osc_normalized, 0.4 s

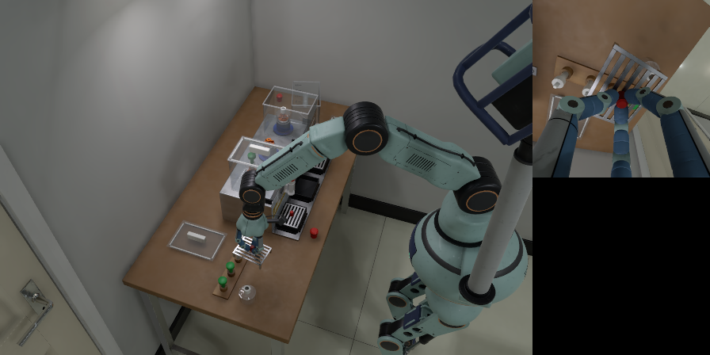R 558 228 894, 2 10 -100, 9 99 10, 8, tips 0 -12 146, 11 6 147, -10 6 146. Base. Camera 194 987 2078, 26 -64 -72, -93 -36 -2

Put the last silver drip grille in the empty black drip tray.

[-0.528, -0.244, 0.067, -0.016, 0.011, -0.292, 1.00, 0.000, 0.000, 0.000, 0.000, -0.006, 0.000, 0.000, 0.000, 0.000, 0.000, 0.000, 0.000]
